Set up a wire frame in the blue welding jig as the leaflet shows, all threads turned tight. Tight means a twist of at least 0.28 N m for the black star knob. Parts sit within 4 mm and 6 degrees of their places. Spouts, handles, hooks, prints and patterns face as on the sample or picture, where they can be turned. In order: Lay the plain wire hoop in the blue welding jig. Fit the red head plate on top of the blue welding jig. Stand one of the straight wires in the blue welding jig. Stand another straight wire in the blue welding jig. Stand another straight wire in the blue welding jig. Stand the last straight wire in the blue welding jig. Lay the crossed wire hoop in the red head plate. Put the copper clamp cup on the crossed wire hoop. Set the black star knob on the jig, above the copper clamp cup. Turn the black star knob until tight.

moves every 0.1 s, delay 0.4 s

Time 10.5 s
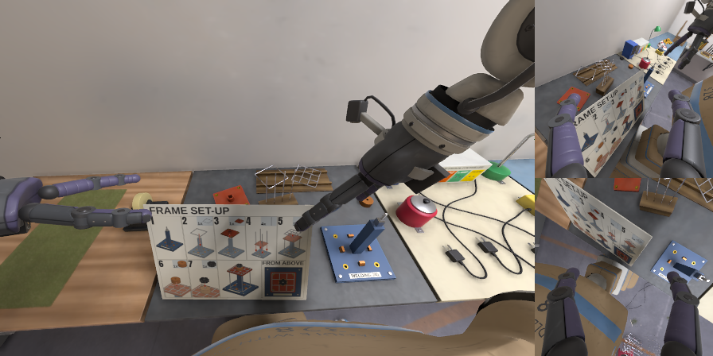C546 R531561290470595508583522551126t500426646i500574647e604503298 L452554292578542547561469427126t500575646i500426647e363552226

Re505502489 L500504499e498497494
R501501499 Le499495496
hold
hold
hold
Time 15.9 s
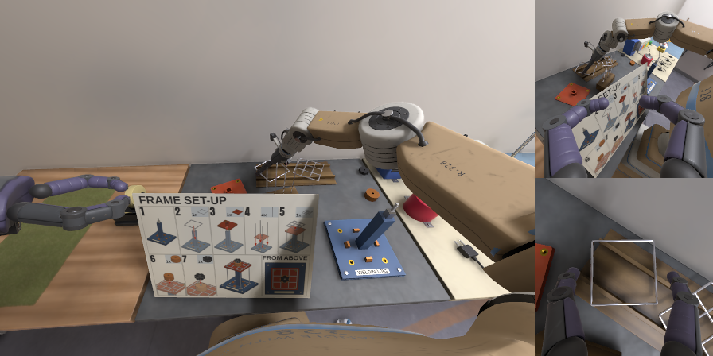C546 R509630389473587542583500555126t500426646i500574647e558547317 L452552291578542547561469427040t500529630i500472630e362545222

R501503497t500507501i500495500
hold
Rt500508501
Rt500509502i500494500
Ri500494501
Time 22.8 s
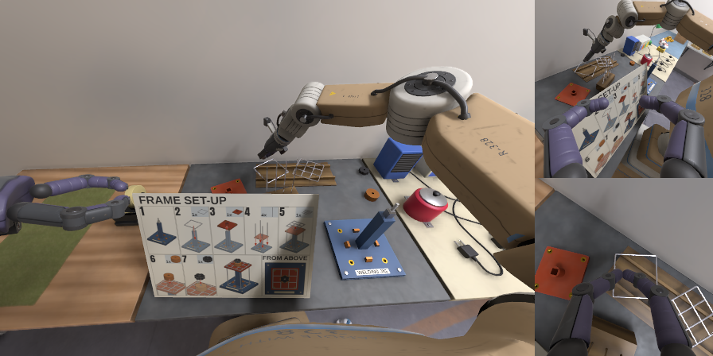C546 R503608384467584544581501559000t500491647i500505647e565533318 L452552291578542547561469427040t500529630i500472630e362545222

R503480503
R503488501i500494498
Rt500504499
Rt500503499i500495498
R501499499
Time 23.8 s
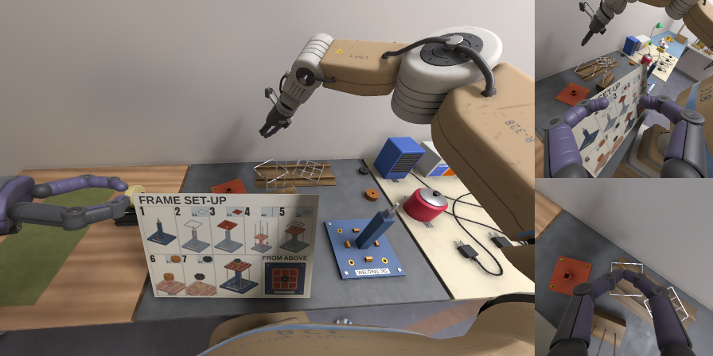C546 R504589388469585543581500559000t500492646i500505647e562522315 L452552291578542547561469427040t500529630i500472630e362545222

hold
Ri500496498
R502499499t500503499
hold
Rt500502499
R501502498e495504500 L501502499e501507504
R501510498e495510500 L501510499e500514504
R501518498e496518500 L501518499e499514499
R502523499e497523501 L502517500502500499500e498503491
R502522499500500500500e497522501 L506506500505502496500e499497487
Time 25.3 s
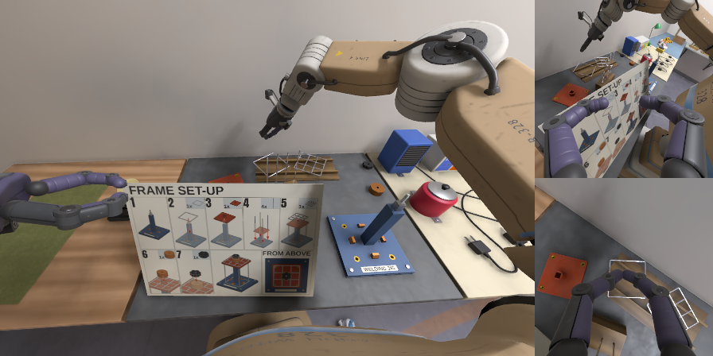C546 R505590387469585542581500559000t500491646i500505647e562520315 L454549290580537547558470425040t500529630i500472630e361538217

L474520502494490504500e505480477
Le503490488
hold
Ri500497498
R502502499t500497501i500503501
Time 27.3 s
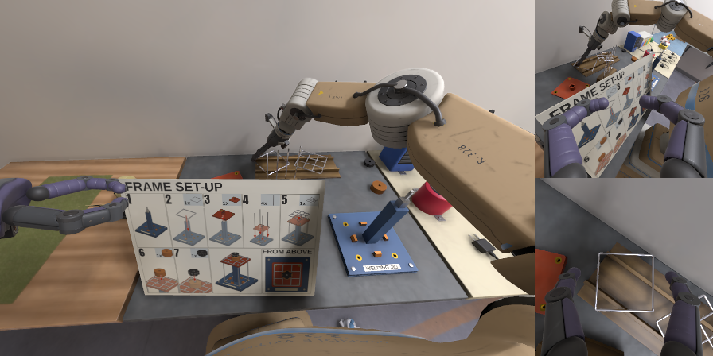C546 R505610390471587541581500558126t500428646i500571647e557534316 L452552290578542547561469427040t500529630i500472630e363522211

R505514498
R505516498500501501500
R504516498
R502513499
R501510499
R502505498
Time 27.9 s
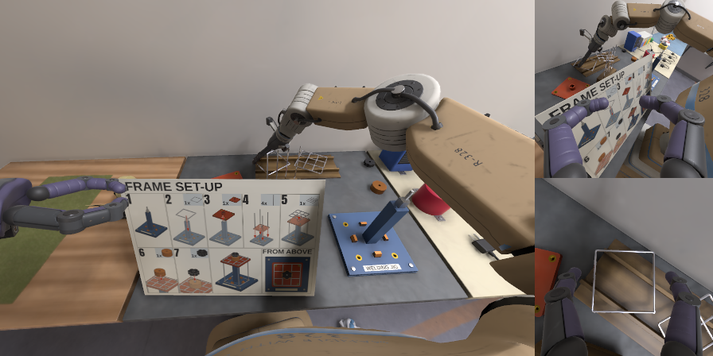C546 R506614390471587541582500558126t500428646i500571647e557536316 L452552290578542547561469427040t500529630i500472630e364522211

R502501498
hold
hold
Rt500505500i500495500
hold
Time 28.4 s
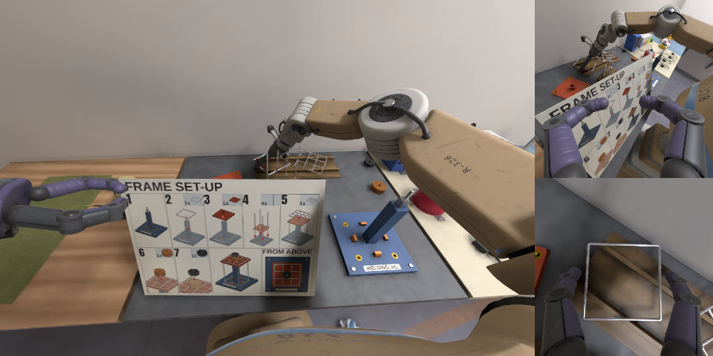C546 R507621390471587541582500557126t500428646i500571647e557540316 L452552290578542547561469427040t500529630i500472630e364522211

hold
Rt500503500i500496500
Rt500503500i500496500
Rt500503500i500496500
Rt500503500i500496500
Rt500499500i500499500
Rt500503501i500494501
Rt500505502i500491502
Ri500492501
Rt500507501i500491501
Ri500492501
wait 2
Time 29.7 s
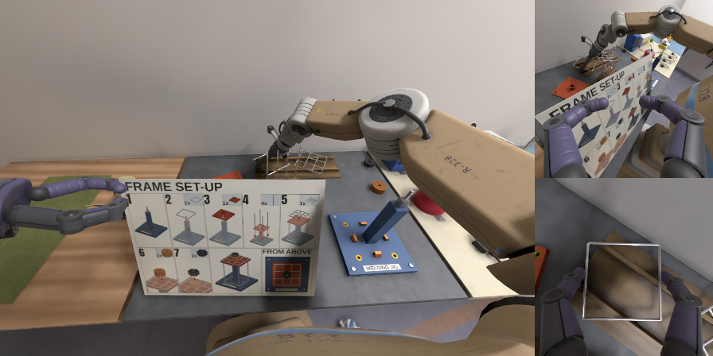C546 R507621390471587541582500557108t500436647i500561647e557541317 L452552290578542547561469427040t500529630i500472630e363522211

R501494498
R500489497
R497480494501499501500
R492472490502498501500
R487465485502497502500
R484459482503497503500
R482456481503496504500
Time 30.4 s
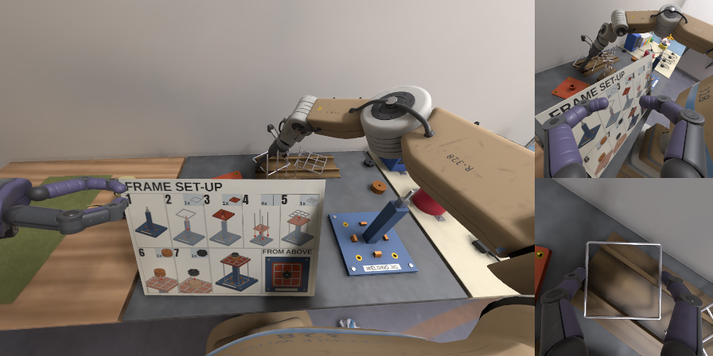C546 R507620389471586541582500557108t500436646i500561647e557539317 L452552290578542547561469427040t500529630i500472630e363522211

R481453481503496504500
R482453481503496503500
R482453481503496503500
R482452481503496503500
R482453481503496504500
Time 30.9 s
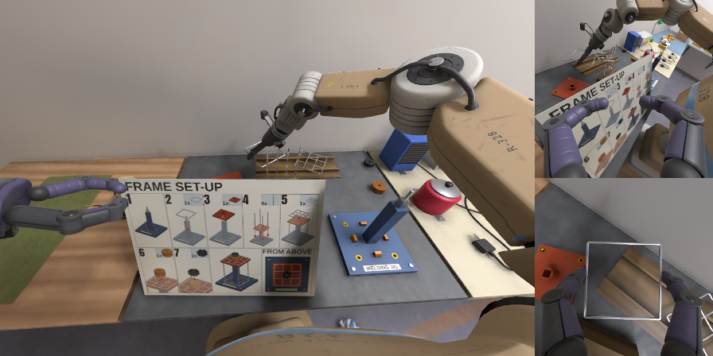C546 R499601382465583544579501561108t500437646i500561647e563526316 L452552290578541547561469427040t500529630i500472630e363523211

R483454481503496504500
R483455482503496503500
R485459483502496503500
R487466486502497502500
R492476490501498502500
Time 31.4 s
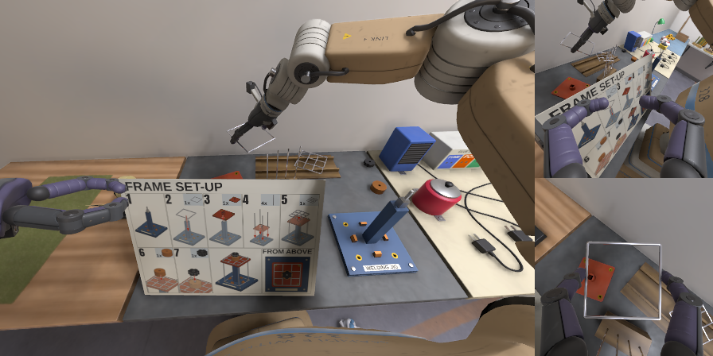C546 R488574372456577546574502567108t500437646i500561647e565510311 L452552290578542547561469427040t500529630i500472630e364522211

R496486494501499501500
R499492497
hold
hold
hold
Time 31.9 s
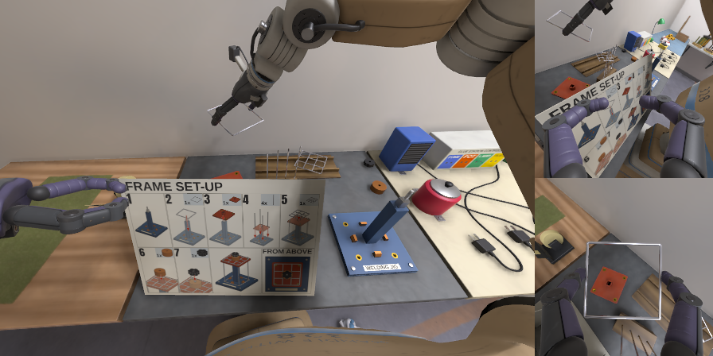C546 R481558366451574546570502571108t500437646i500561647e564503307 L452552290578542547561469427040t500529630i500472630e364522211

R502496499 L502496499e498505504
R502489499e499495502 L502489499e496509508
R501481499e499488502 L501481499e495505509
R501476499e499482501 L501476499e497497508
R501474499e498480501 L501474499e498493508
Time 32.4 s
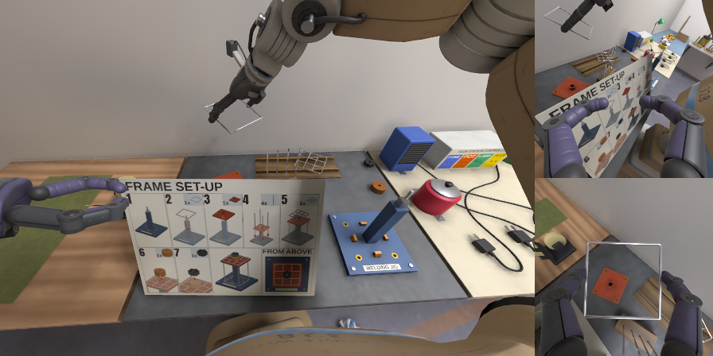C546 R480556365451574547570502571108t500437646i500561647e564502307 L452552290578542547561469427040t500529630i500472630e363523211

R502479499e498484501 L501478499e499494508
R501487499e500490500 L501486499e499499507
Re499498501 Le500505507
L502497500500500500500e500505506
R502498499
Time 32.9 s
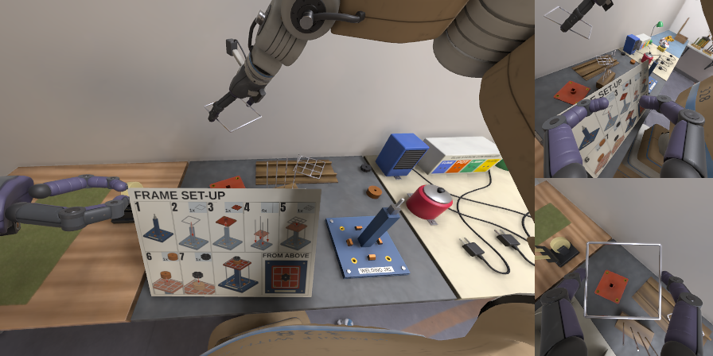C546 R480556366451573547570502571108t500437646i500561647e563503308 L452552291578542547561469427040t500529630i500472630e361533216

hold
hold
B499500498
B492500488
B483500473
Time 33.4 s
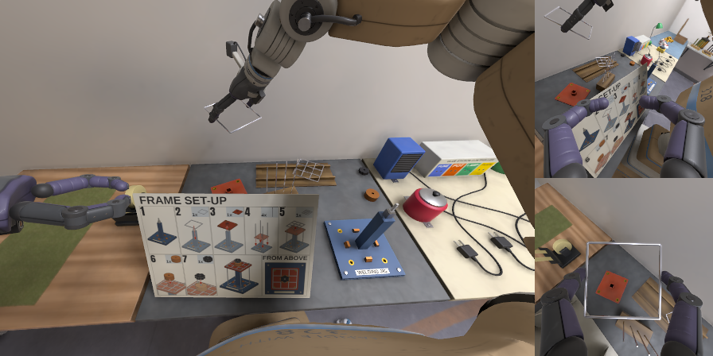C546 R480557366451574547570502571108t500437646i500561647e563505308 L452553291578542547561469427040t500529630i500472630e361537217

L503498496 B473500457
B465500444
B458500434
B455501429
B454501427
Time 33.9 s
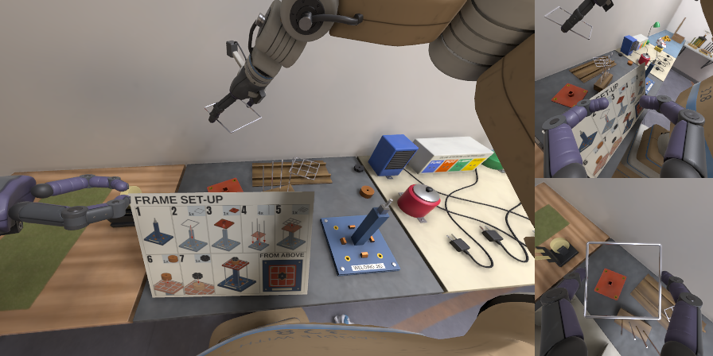C547 R480557366451574547570502571108t500437646i500561647e566504305 L452553291578542547561469427040t500529630i500472630e362536217

B456501430
B461500438
B468500449
B475500461
B486500478
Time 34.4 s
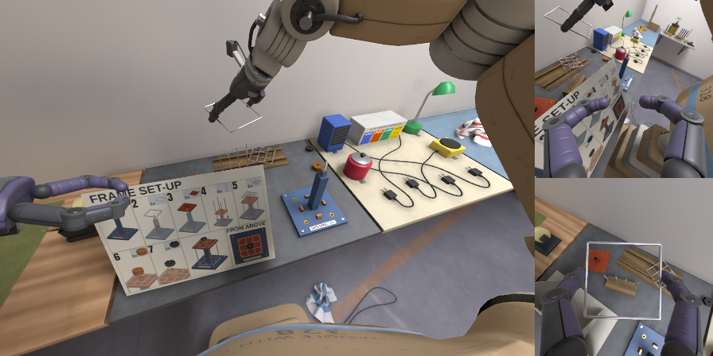C546 R480557366451573547570502571108t500437646i500561647e563505308 L452552291578542547561469427040t500529630i500472630e361537217

B496500489
B502501486
B505502472
B507504456
B510505443
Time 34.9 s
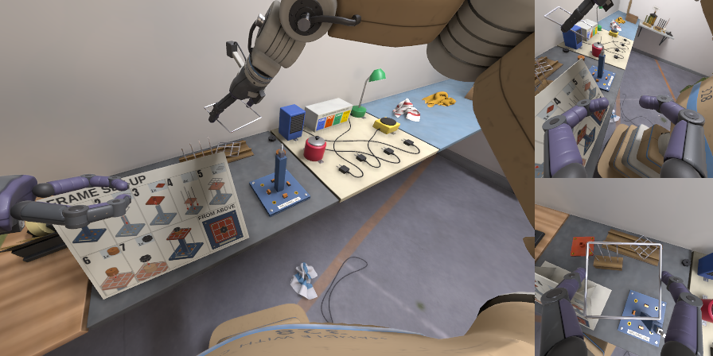C546 R479557367451573547570502571108t500437646i500561647e563505310 L452553292578542547561469427040t500529630i500472630e361537219

B511505435
B512505430
Rt500505501i500490502 B512505429
B511505430
B510504439
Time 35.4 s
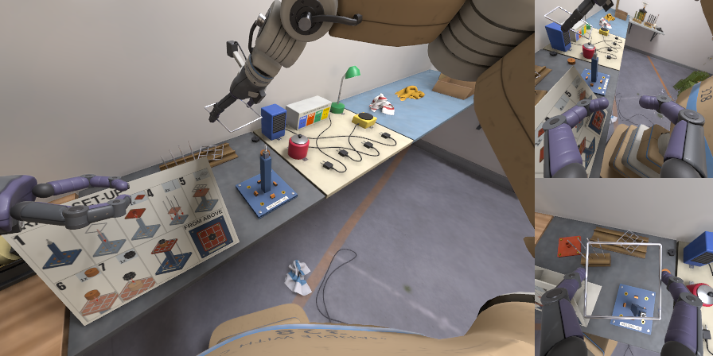C546 R480557367451573547570502571108t500437646i500561647e563505309 L452553291578542547561469427040t500529630i500472630e361537218

B508503450
B506502464
B503502479
hold
hold
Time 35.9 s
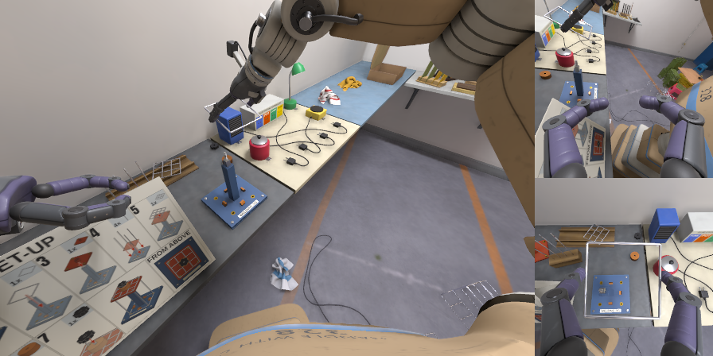C546 R480557366451573547570502571108t500436646i500561647e564505308 L452553291578542547561469427040t500529630i500472630e361537217

hold
hold
hold
hold
hold
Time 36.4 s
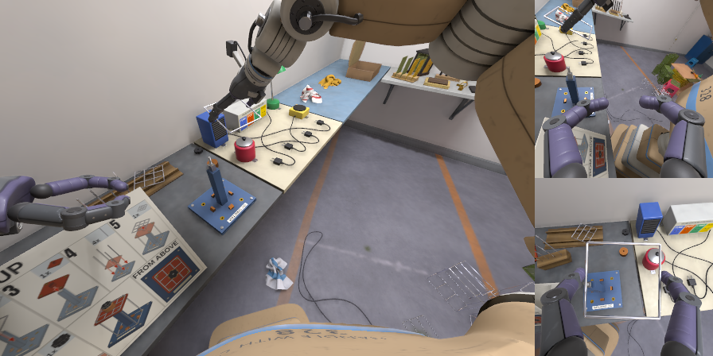C546 R480557366451573547570502571108t500436646i500561647e564505308 L452553291578542547561469427040t500529630i500472630e361537217

R499501496
R495505493501499501500
R489512487503497503500
R483517481504495504500
R478523476505494505500
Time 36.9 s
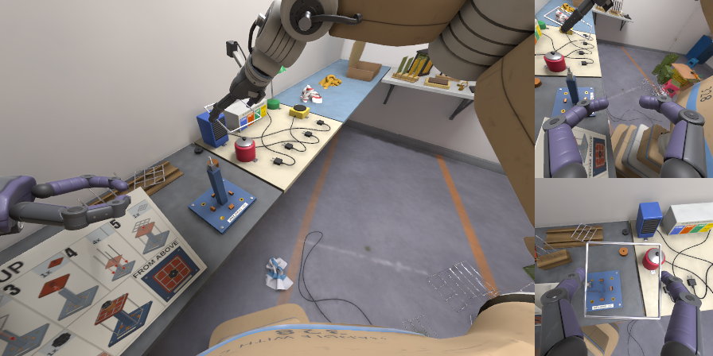C546 R480557366451574547570502571108t500436646i500561647e563505308 L452553291578542547561469427040t500529630i500472630e361537217

R474526473505494505500
R475526473505494505500
R479521477504495505500
R487514484503497503500
R493508490502498502500
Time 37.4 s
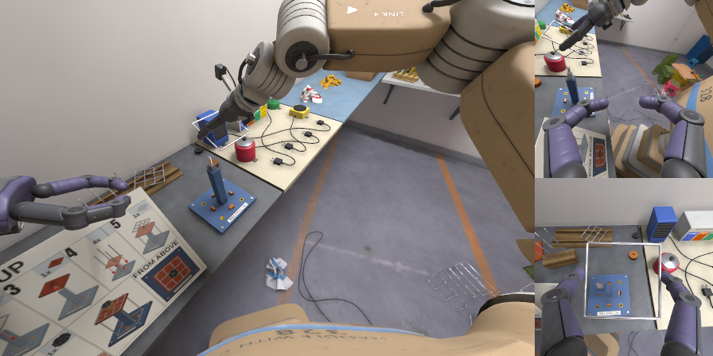C546 R469567356442567547564501577108t500436646i500560647e562511312 L452553291578542547561469427040t500529630i500472630e361537217

R498503495
hold
hold
hold
R501498499
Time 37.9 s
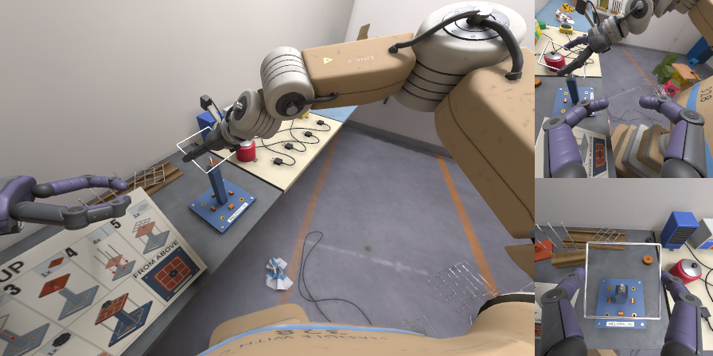C546 R461575349437561547560500580108t500436646i500560647e559517313 L452553291578542547561469427040t500529630i500472630e361537217

hold
R501498499
R501498500
hold
hold
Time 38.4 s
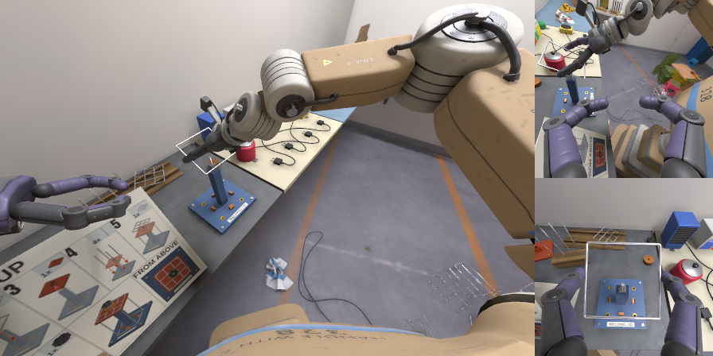C546 R461575349437561547560500580108t500436646i500560647e559517313 L452553291578542547561469427040t500529630i500472630e361537217

hold
R502503498
R503509497
R504520497
R504530497
R503542498
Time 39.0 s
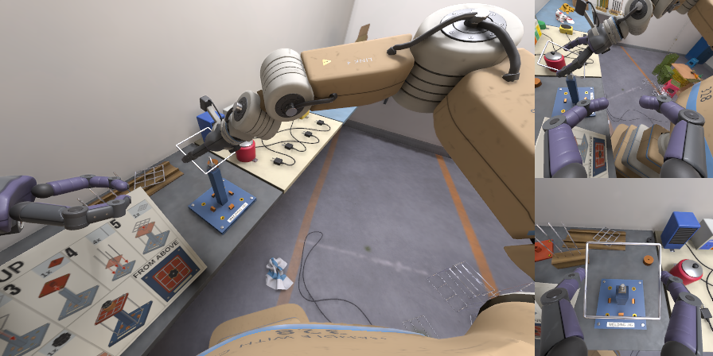C546 R461575349437561547560500580108t500436646i500560647e559517313 L452553291578542547561469427040t500529630i500472630e361537217

R502549498
R502551499
R502552499
R502549499
R502545498
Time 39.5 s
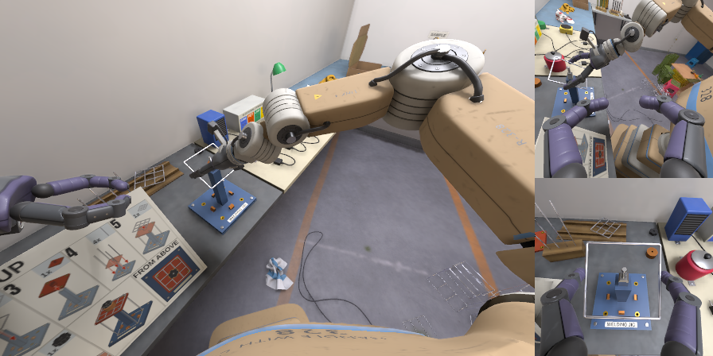C546 R462591349437562547560500580108t500436646i500560647e559525316 L452553291578542547561469427040t500529630i500472630e361537217

R502536498
R502528499
R501520499
R501514499
R501512499
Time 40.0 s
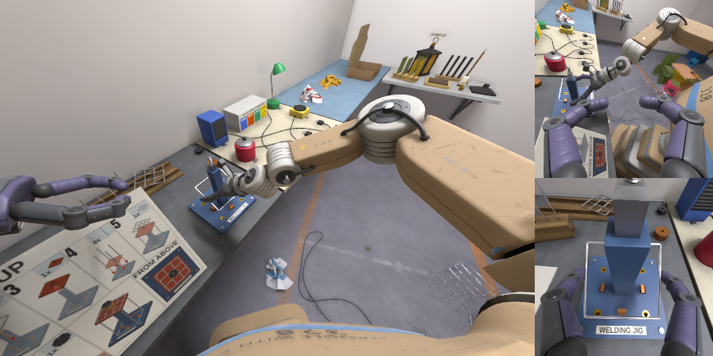C546 R462617348437562547560500580108t500436646i500560647e556543317 L452553291578542547561469427040t500529630i500472630e361537217

R501510500
R501509500
R500508500
R499508500
R499507501
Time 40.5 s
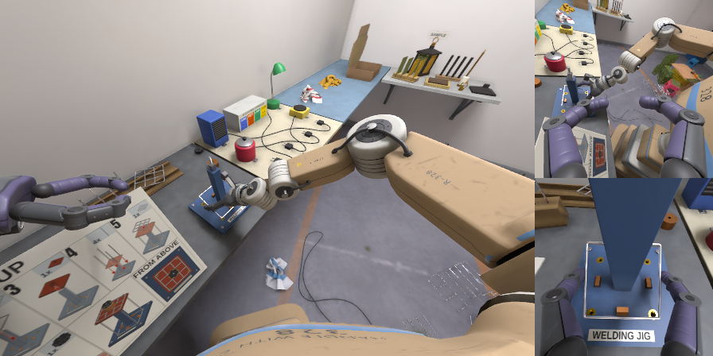C546 R462627348437561547560500580108t500436646i500560647e554551316 L452553291578542547561469427040t500529630i500472630e361537217

R500504500
R501503500t500506501i500492501
hold
hold
hold
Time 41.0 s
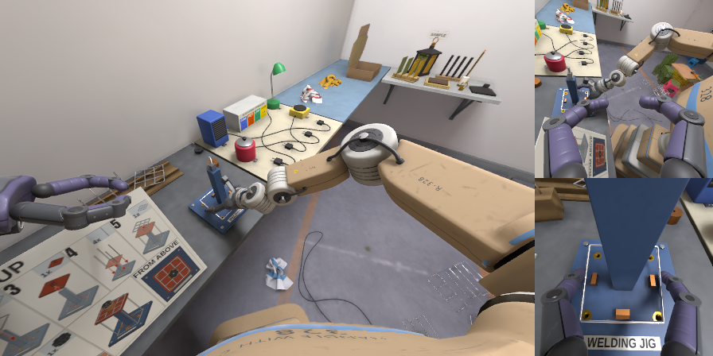C546 R461632349437561547560500580108t500436646i500560647e553555315 L452553291578542547561469427040t500529630i500472630e361537217

Rt500503501i500496501
Rt500499500i500499500
Rt500498500i500502500
Rt500496500i500504500
Rt500492500i500509500
Rt500494500i500508500
hold
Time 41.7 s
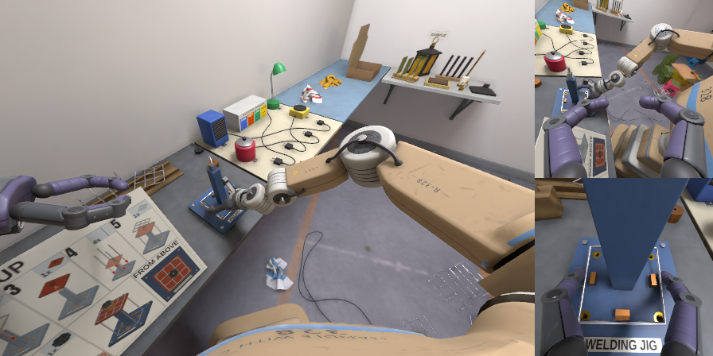C546 R461633349437561547560500580110t500435646i500561647e552556314 L452553291578542547561469427040t500529630i500472630e361537217

hold
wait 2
Rt500501500
hold
hold
R501494499
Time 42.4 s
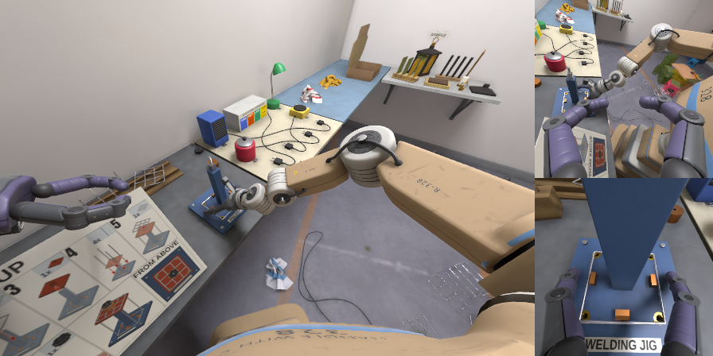C546 R461633349437561547560500580126t500428646i500571647e552556314 L452553291578542547561469427040t500529630i500472630e361537217

R501488499
R501479499
R501470500
R501460499
R501453499
R501448500
R502444500
R506446500500502500500
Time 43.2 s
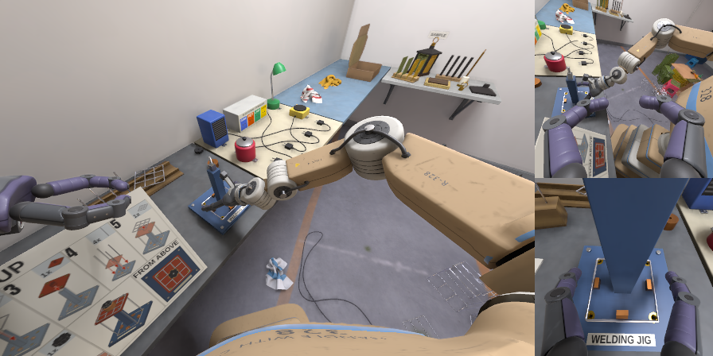C546 R461625349437561547560500580126t500428646i500571647e554550316 L452553291578542547561469427040t500529630i500472630e361537217

R513450501500503500500
R525459505500505500500
R536469508500507500500
R544482510499508500500e530483498
R550492511499509500500
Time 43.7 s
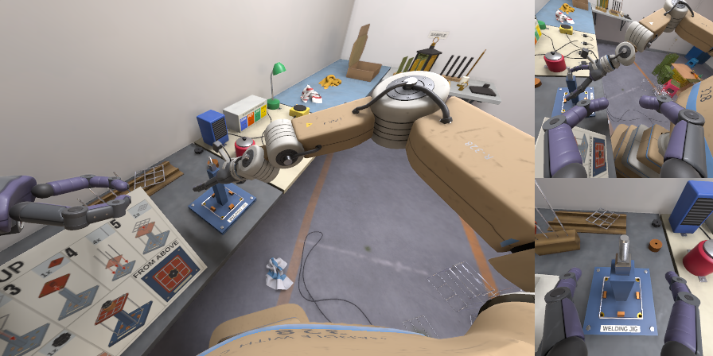C546 R462599349437561548560500580126t500428646i500571647e558532317 L452553291578542547561469427040t500529630i500472630e361537217

R553497512500510500500
R554500512500511499500
R551506511500510499500
R546514509500509500500
R537527507500507500500
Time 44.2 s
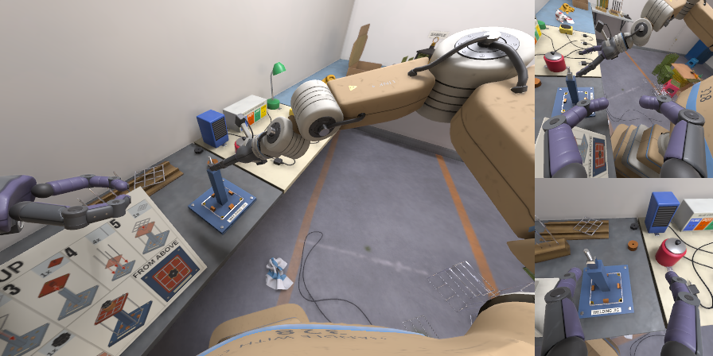C546 R481585354443561555570501572126t500428646i500571647e573521316 L452552291578542547561469427040t500529630i500472630e361537217

R526538505500505500500
R514546503500503500500e505531504
R507550501e499532504
R502545499e496531503
R501538498
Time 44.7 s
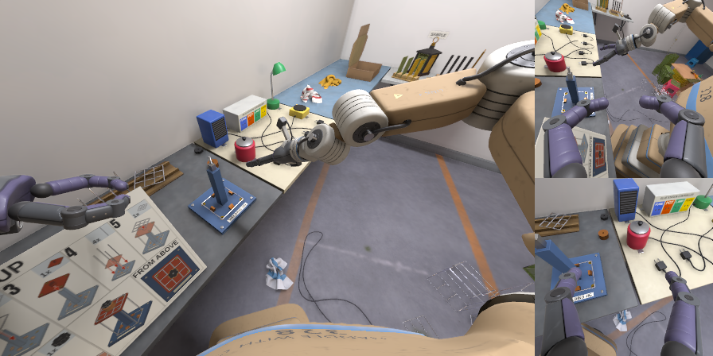C546 R506592360453561564581500559126t500428646i500571647e591526314 L452552291578542547561469427040t500529630i500472630e361537217

R501526499
R501515499
R501506499
hold
hold
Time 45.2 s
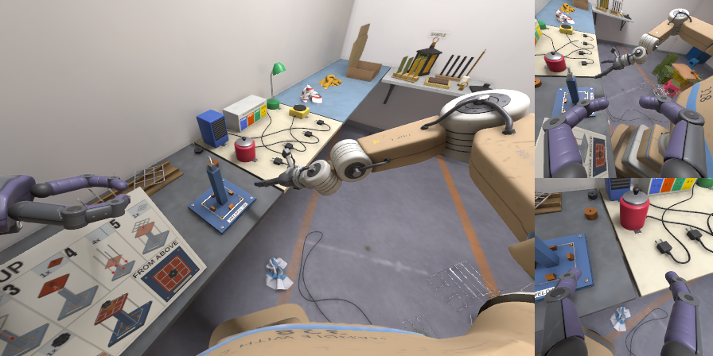C546 R510616361455562565583500557126t500428646i500571647e591542315 L452552291578542547561469427040t500529630i500472630e361537217

L498496499499498500500
L495493499499496500500
L488488499498493501500
L482486499496489502500
L482488500496489502500
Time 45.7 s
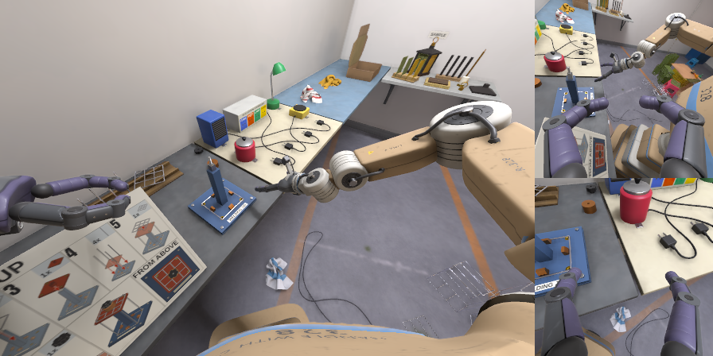C546 R510621361455561565582500557126t500428646i500571647e591545315 L452553291578542547561469427040t500529630i500472630e361537217

L485492500496490501500e502491491
L486494500496491501500e502488490
L487494500497491501500e502489490
L487495500497492501500e502490491
L488497499497493502500e501489490
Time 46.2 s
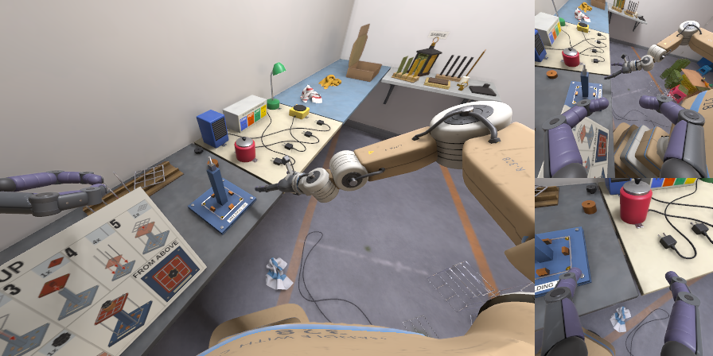C546 R510620361455561565582500557126t500428646i500571647e591545316 L445548292570545555571467438040t500529630i500472630e361535213

L488497499498493502500e503488490
L489497500498492501500
L487498500497491501500
L480499500495487502500
L474498499494484502500
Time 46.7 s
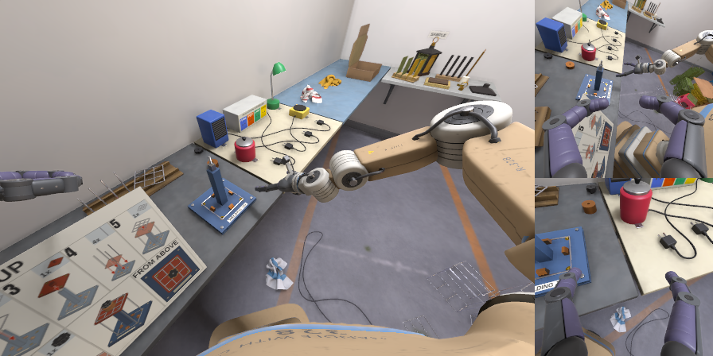C546 R510620361455561565582500557126t500428646i500571647e591545316 L436546292559551563581464453040t500529630i500472630e362529206

L471498499494482502500
L470497500494481503500
L471498501493481503500e502485508
R501499499 L472498501493481503500e502485511
L471498501493482503500e502485511
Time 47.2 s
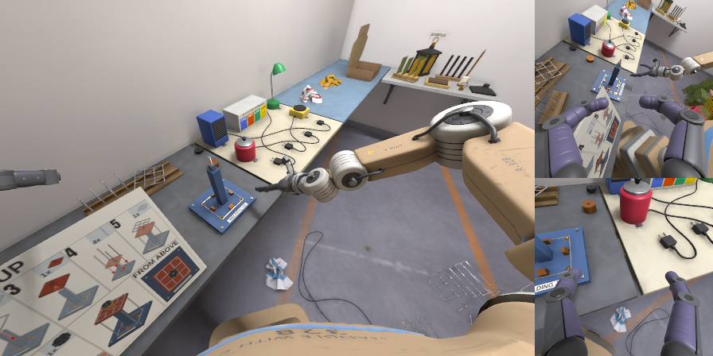C546 R510621361455561565582500557126t500428646i500571647e591545316 L426546293546556569588463471040t500529630i500472630e363528204

L471498501493482503500e503483511
L471502501493481502500e503484512
L471508502494481503500
L471517502494481503500
L471527501493482503500
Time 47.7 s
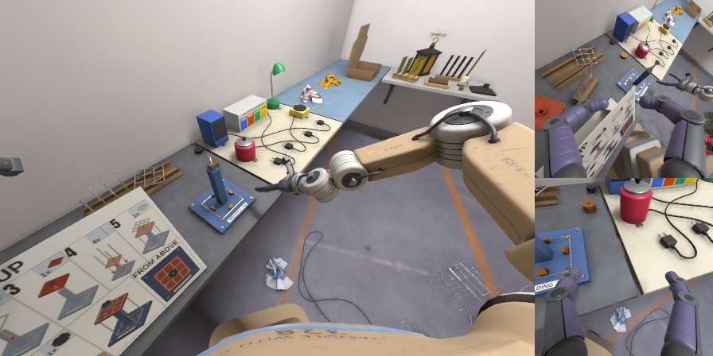C546 R510621361455561565582500557126t500428646i500571647e591545316 L409546294519566573594465507040t500529630i500472630e364522207

L471536501493482502500
L473542501494483502500e502497510
L474546501494483503500e500498513
L474547501494483503500e500500519
L474547501495484502500e501503522
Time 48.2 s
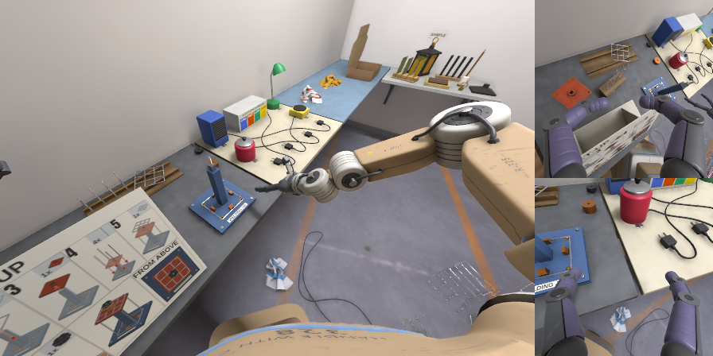C546 R510621361455561565582500557126t500428646i500571647e591545316 L393554295493575566587472541040t500529630i500472630e365517212

L475548501495484502500
L475547501495484502500
L474547501494484502500
L474547501494484502500
L474547502495485502500
